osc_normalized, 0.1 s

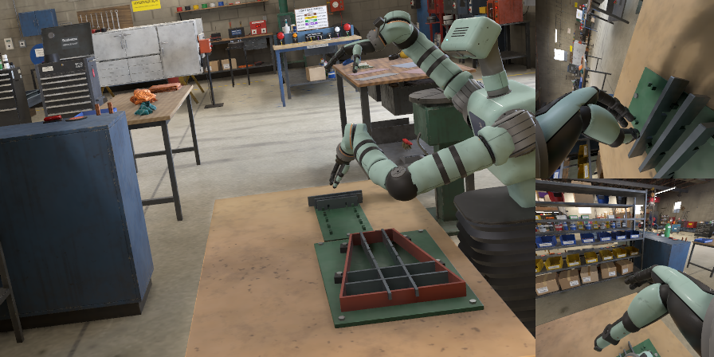R 503 -44 431, 54 51 -67, 75 -66 10, 81, tips 13 -10 103, 18 89 104, 3 90 105. L 556 -122 67, 45 3 -89, -7 100 -1, 12, tips 13 -27 105, 18 -51 105, 4 -52 105. Base. Camera 587 1933 646, 8 -96 -25, -99 -5 -13

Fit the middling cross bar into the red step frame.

[0.000, 0.000, 0.000, 0.000, 0.000, 0.000, -1.00, 0.000, 0.000, 0.000, 0.000, 0.000, 0.000, 0.000, 0.000, 0.000, 0.002, 0.000, -0.033, 0.000, 0.000, 0.000, 0.69, 0.000, 0.000, 0.000, 0.000, 0.000, 0.000, 0.000, 0.000, 0.000, 0.000, 0.000, 0.000]
